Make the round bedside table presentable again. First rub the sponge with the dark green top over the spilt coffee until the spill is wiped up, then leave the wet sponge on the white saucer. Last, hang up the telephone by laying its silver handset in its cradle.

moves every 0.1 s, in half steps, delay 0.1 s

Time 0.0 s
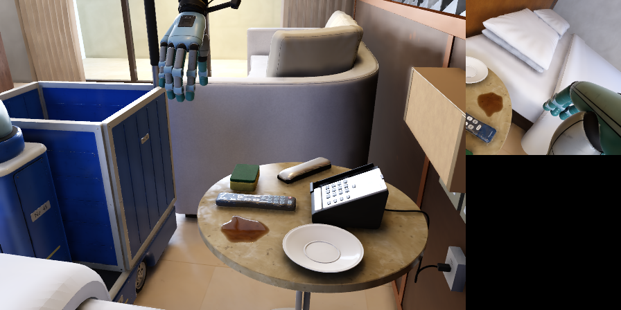C524 R477553469500600500479500402114t518487647i525624648m505625649r485625645l467623622e388437488

hold
R507510502500496500500t500503501i500496501m500496500r500496500l500497501
R519528506500488500500t500507501i500493501m500493500r500493500l500495503
R528542511500476500500t500510501i500491500m500490500r500490500l500493504
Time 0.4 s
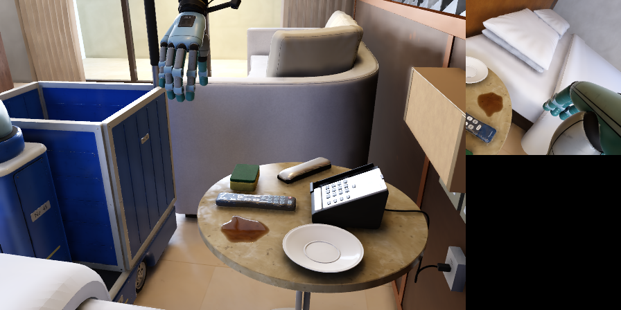C524 R477553469500600500479500402114t518487647i525624649m505624649r485625645l467623623e388437488

R531550512500464500500t500510500i500491500m500490500r500490500
R531548512500456500500t500510500i500491500m500490500r500490500l501494503
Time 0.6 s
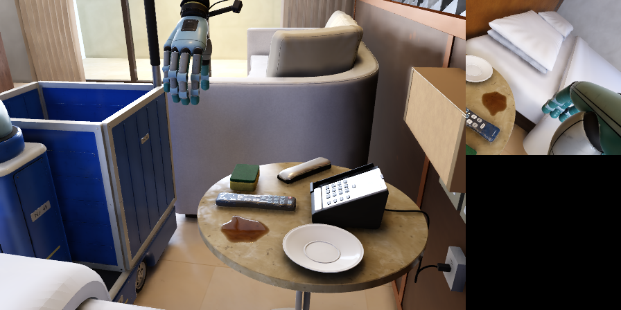C524 R478555469500600500483500402108t518493648i525618650m505619649r485619645l466619624e390438488

R530548510500450500500t500505500i500495500m500495500r500495500l500496502
R530544510499450498500t500504500i500496500m500495500r500495500l500496502
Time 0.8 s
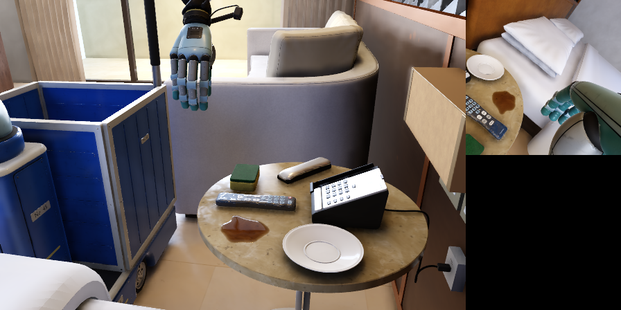C524 R482560470499600500496500400091t518501648i525610649m505611649r485611645l467613627e391439489

R527544510500448497500t500501500i500501500m500499500l500496502
R527544510500448497500t500512500i500495500m500497500
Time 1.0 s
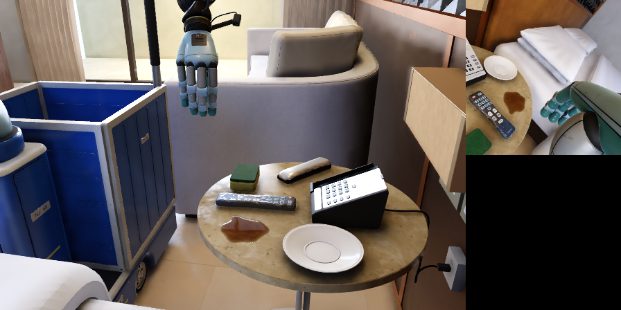C524 R484564471499600500510500400086t518504648i525607649m505608649r485608645l467611628e392440489

R526544508502448499500t500501500i500499500r500499500l500499500
R527544510502448499500t500502500i500499500l500501500
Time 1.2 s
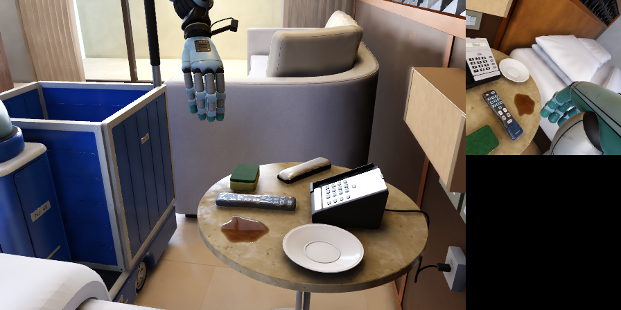C524 R487567472499600500524500403082t518507648i525607649m505607649r485606645l467607630e392441489

R524544509502448499500t500496500i500500499l500501500
R526546511500448497500i500499500
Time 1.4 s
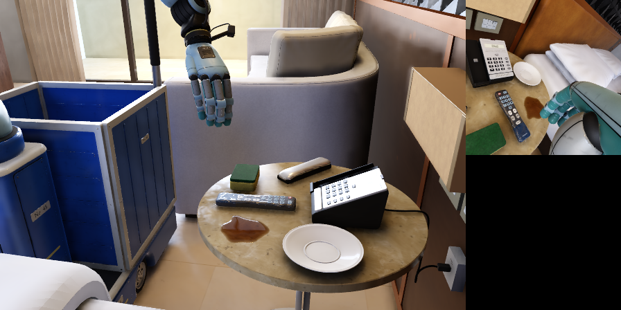C524 R489571472499600500538500407079t518508648i525605649m505605649r485606645l468606630e393441488

R524544509500448497500
R524544509499450498500l500501500
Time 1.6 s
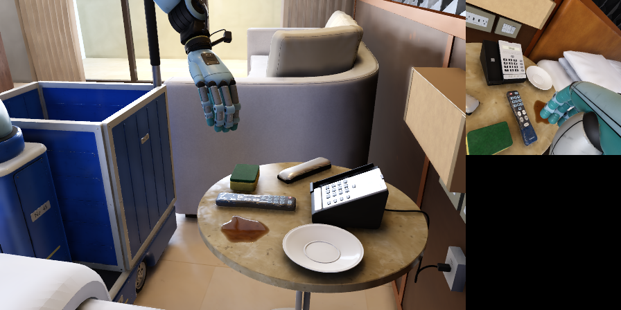C524 R491574473499600500551501414080t518507648i525605649m505605649r485606645l467607630e394442488

R523546508500450500500
R524546509502448499500
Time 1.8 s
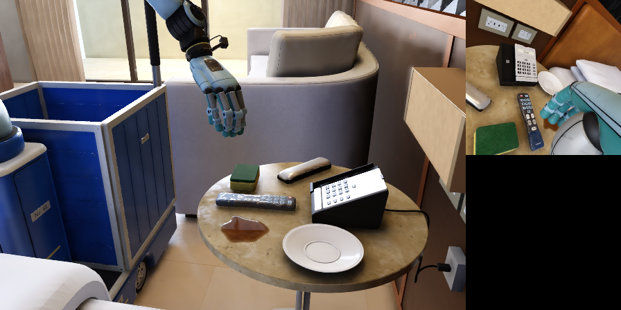C524 R493578474500600500562500422080t518507648i525605649m505605649r485606645l468606630e395443487

R523546508502448499500
R523546508502448499500
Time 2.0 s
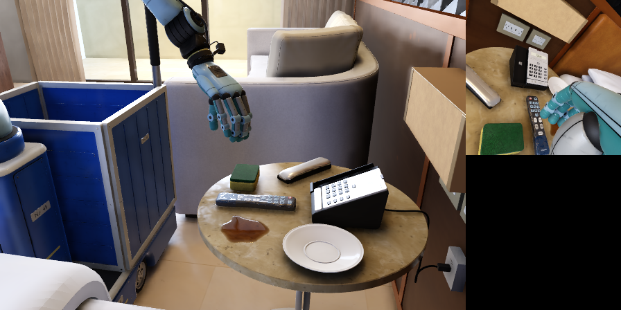C524 R495581474499600499570500429080t518507648i525605649m505605649r485606645l467607630e396445486

R523546508502448499500
R524546509500448497500
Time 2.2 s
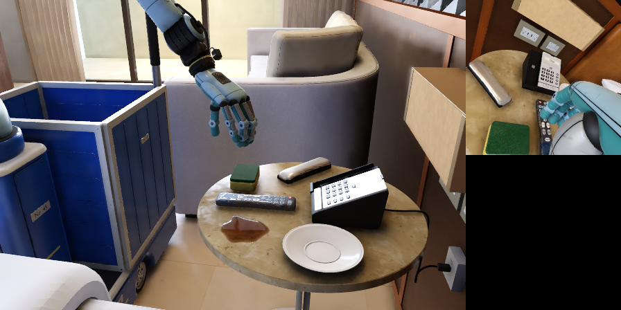C524 R497585475499600500582501443080t518507648i525605649m505605649r485606645l467607630e398447485

R525548506500448497500
R523554508502454499500
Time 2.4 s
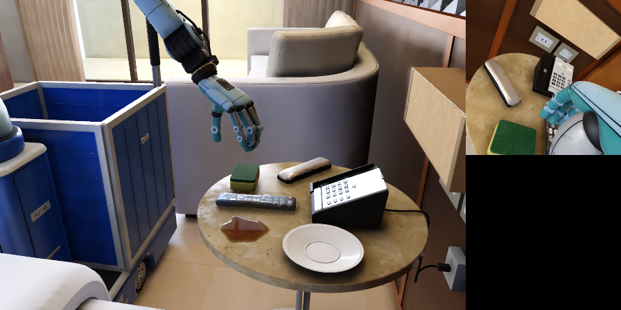C524 R499589476499600500589501455080t518507648i525605649m505605649r485606645l467607630e400449483

R525560506502462499500
R523560508502476499500
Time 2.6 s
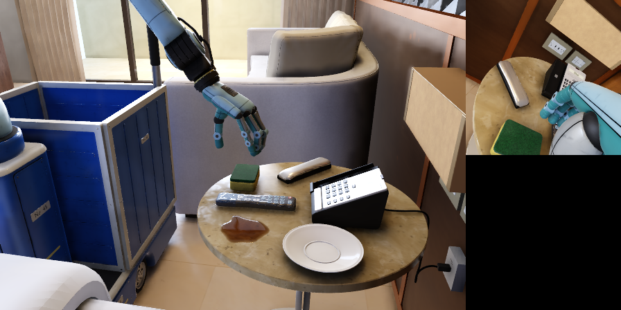C524 R501593476500600499595500468080t518507648i525604649m505605649r485606645l467607630e401453481

R520552507
R514538505
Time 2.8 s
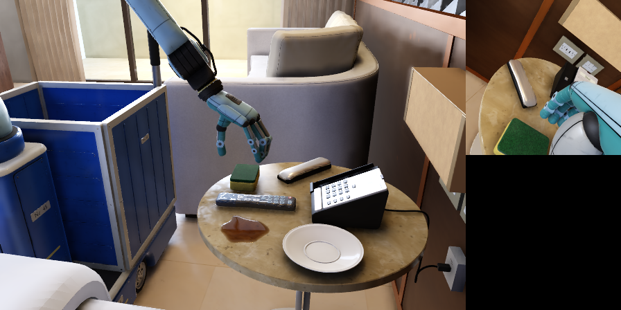C524 R503598477499600500597501477080t518507648i525604649m505605649r485606645l467607630e403458480

R508522501
hold
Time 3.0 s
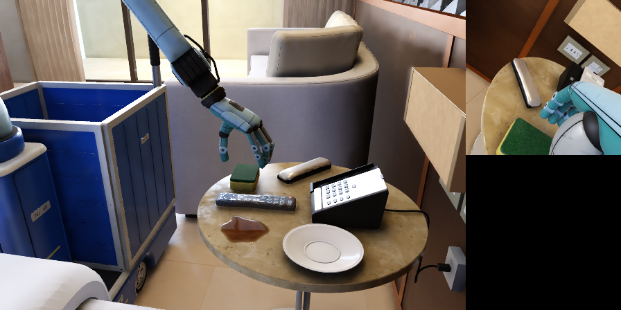C524 R505602478500600500598500478080t518507648i525604649m505605649r485606645l467607630e404462480

hold
R500500500500498500500
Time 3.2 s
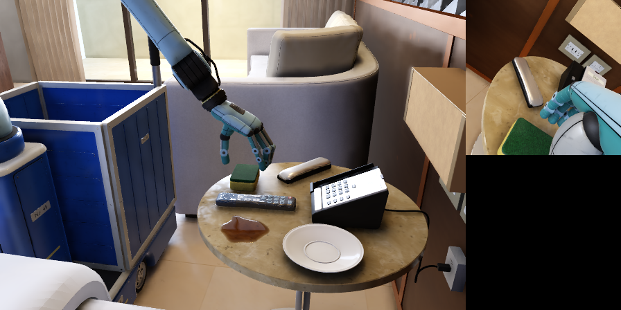C524 R505603478500600500598500478080t518507648i525604649m505605649r485606645l467607630e404463480

hold
hold
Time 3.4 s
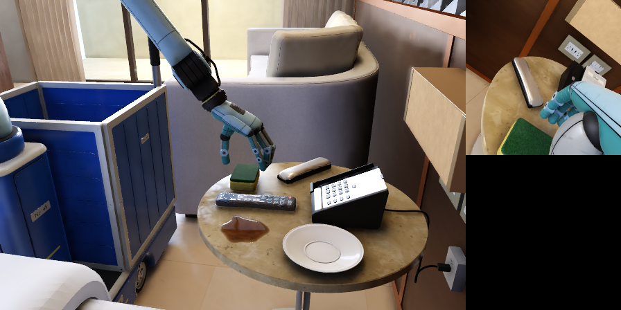C524 R505603478500600500598500478080t518507648i525604649m505605649r485606645l467607630e404463480

hold
R500514500
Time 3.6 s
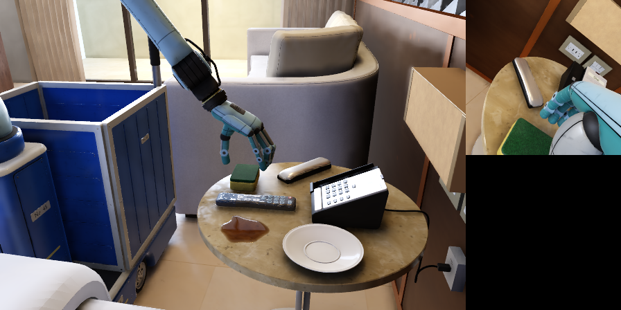C524 R505603478500600500598500479080t518507648i525604649m505605649r485606645l467607630e404463480

R500528500500502500500
R500540500e510534500
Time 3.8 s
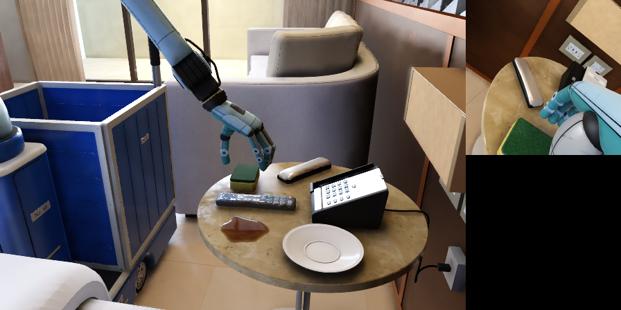C524 R505603478500600500598500479080t518507648i525604649m505605649r485606645l467607630e404463480

R502544499i500499500m500498500r500498500l500498500e508536501
R502540499t500503500i500496500m500495500r500495500l500494500
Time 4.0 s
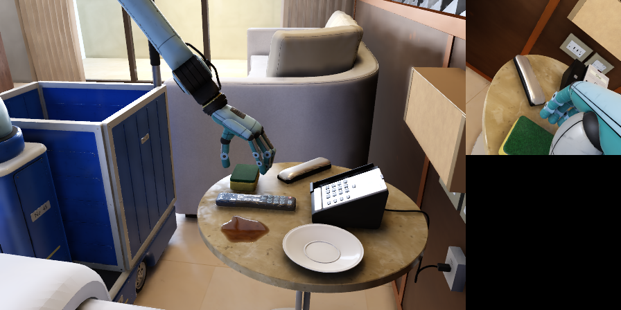C524 R505607478500600500598500479080t518507648i525604649m505605649r485606645l467607630e404466480

R500534500t500507500i500492500m500492500r500492500l500492500
R500520500t500510500i500490500m500490500r500490500l500491500
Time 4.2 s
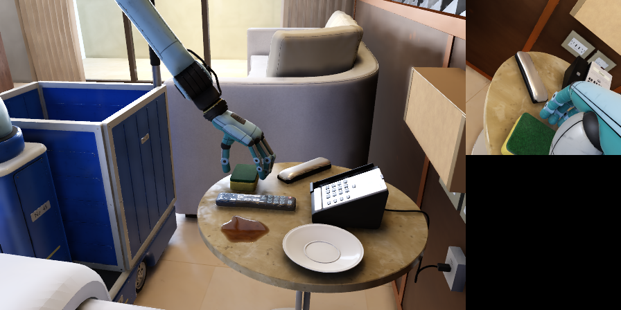C524 R505610477500600500598500478078t518507648i525603649m505603649r485603645l468604630e405469480

Rt500510500i500490500m500489500r500489500l500490500
Rt500509500i500490500m500489500r500489500l500495500
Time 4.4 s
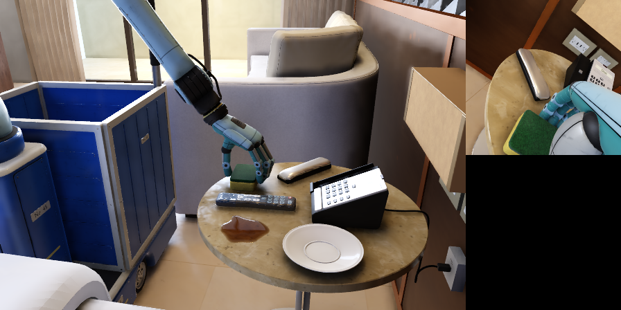C524 R505612477499600500598501478066t518513648i525596649m505597649r485597645l468598630e406471480

Rt500510500i500495500m500495500r500495500l500495500
Rt500510500i500494500m500494500r500495500l500495500
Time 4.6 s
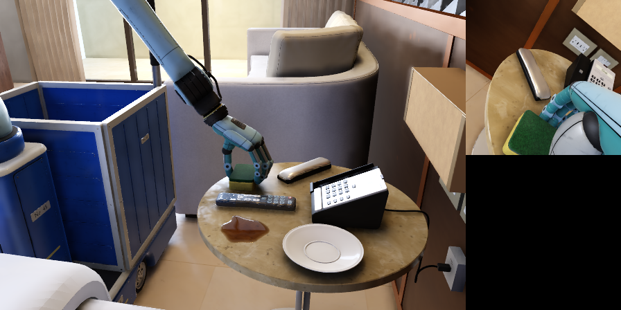C524 R505613477500600500598500478057t518516649i525591650m505590649r485590645l467592630e405471480

Rt500503499i500496499m500498499r500494500l500494500
Rt500508498i500492499m500495499r500492500l500494500
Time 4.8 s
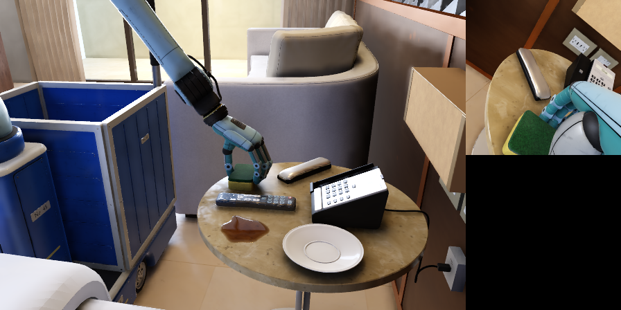C524 R505613477500600500598500478052t518519649i525589650m505589650r485589645l467589630e405471480

Rt500515497i500490498m500493498r500493500l500494500
Rm500494499
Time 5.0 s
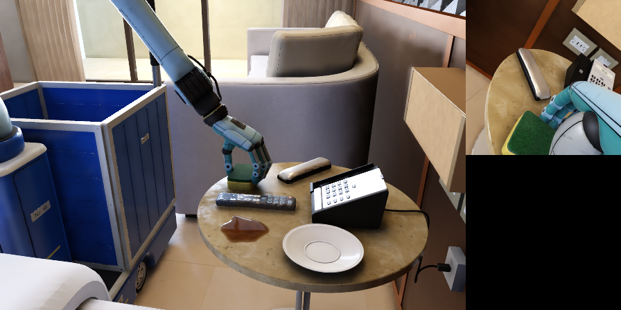C524 R505613477500600500598500478051t519518648i525587649m505587649r485585645l467586630e405471480

Rt500514498i500493499m500495499r500496499
Rt500512498i500493499m500495499r500496499l500498500
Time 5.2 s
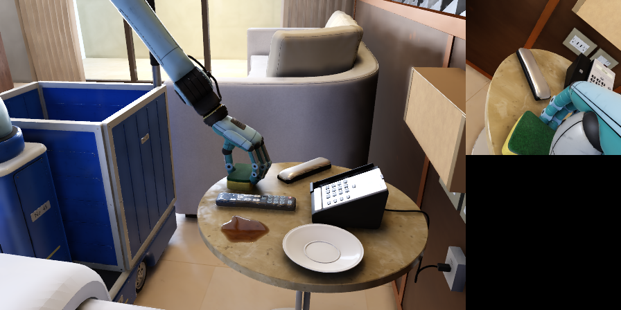C524 R505613477500600500598500478043t519523648i525583649m505584649r485582645l467582630e405471480

Rt500512498i500493499r500496499
Ri500493499r500496500l500498500
